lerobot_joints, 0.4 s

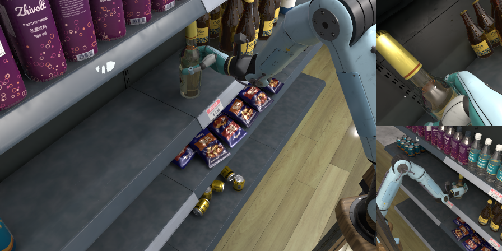R joints 42 28 -28 122 147 55 -70, 589 -602 122, 96 -7 -26, -7 -100 0, 70, tips 15 4 124, 21 88 125, 4 90 125, -12 90 122, -28 98 106. Torso joints 731. Camera 734 286 724, -12 -71 -69, -99 17 0
{"j1.pos": 42.1, "j2.pos": 28.1, "j3.pos": -28.2, "j4.pos": 122.0, "j5.pos": 146.6, "j6.pos": 55.4, "j7.pos": -70.1, "grip.pos": 73, "thumb_x.pos": 15.2, "thumb_y.pos": 4.0, "thumb_z.pos": 124.4, "index_x.pos": 20.9, "index_y.pos": 88.1, "index_z.pos": 125.4, "middle_x.pos": 4.1, "middle_y.pos": 89.7, "middle_z.pos": 125.2, "ring_x.pos": -12.4, "ring_y.pos": 89.6, "ring_z.pos": 121.6, "little_x.pos": -27.7, "little_y.pos": 98.2, "little_z.pos": 105.6, "t1.pos": 731.3}

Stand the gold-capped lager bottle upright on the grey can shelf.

{"j1.pos": 42.1, "j2.pos": 28.1, "j3.pos": -28.2, "j4.pos": 122.0, "j5.pos": 146.6, "j6.pos": 55.4, "j7.pos": -70.1, "grip.pos": 59, "thumb_x.pos": 15.3, "thumb_y.pos": 11.0, "thumb_z.pos": 124.4, "index_x.pos": 20.9, "index_y.pos": 84.1, "index_z.pos": 125.4, "middle_x.pos": 4.1, "middle_y.pos": 81.6, "middle_z.pos": 125.2, "ring_x.pos": -13.3, "ring_y.pos": 86.9, "ring_z.pos": 121.6, "little_x.pos": -27.8, "little_y.pos": 92.4, "little_z.pos": 108.4, "t1.pos": 731.3}
